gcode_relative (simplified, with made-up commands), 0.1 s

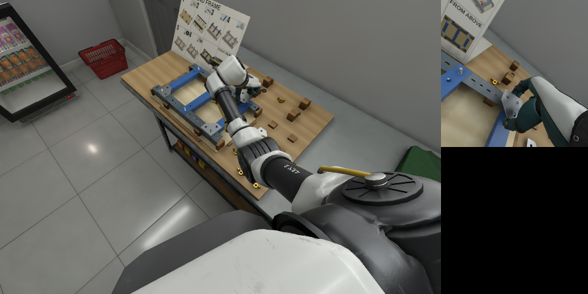R 579 -399 110, 0 -2 -100, 34 -94 2, 55, tips 17 11 125, 23 81 126, 7 82 126, -10 42 59, -22 41 54. Base. Head -26 57. Camera 56 -34 709, 48 -23 -84, -44 -90 0

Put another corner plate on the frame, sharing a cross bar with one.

G91 G1 X-0.1 Y-0.4 Z-0.7 A0.0 B0.0 C0.0 S39.4
M100 (thumb) -1.7 0.5 -0.9
